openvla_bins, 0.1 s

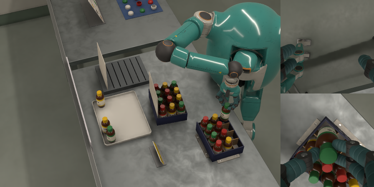R 406 53 1858, 4 66 75, 89 32 -33, 15, tips 0 -17 145, 12 15 146, -12 15 146. L 961 1 1721, 4 66 75, -9 75 -65, 90, tips 0 54 146, 12 -53 147, -12 -53 147. Base. Camera 1619, -4 -66 -75

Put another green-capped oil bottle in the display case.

127 130 130 127 129 127 1 128 128 128 128 128 128 128 128 128 128 128 128 128 128 128 182 128 128 128 128 128 128 128 128 128 128 128 128
